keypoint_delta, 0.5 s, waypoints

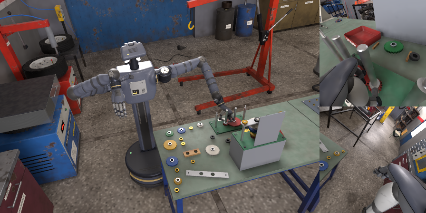R -297 820 1088, 0 100 0, 21 0 -98, 96, tips 15 -12 123, 21 106 124, 4 106 125, -13 107 122, -28 104 102. L 409 1190 1325, -17 90 -40, -92 0 39, 18, tips 17 -24 107, 18 -68 108, 6 -45 63, -10 -43 56, -22 -42 51. Base. Camera 1230, -5 60 80, 100 9 0

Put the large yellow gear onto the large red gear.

R499500500 L490390500496500502504500498t499502499i499496500m500501511r500502508l500502507 B500500500
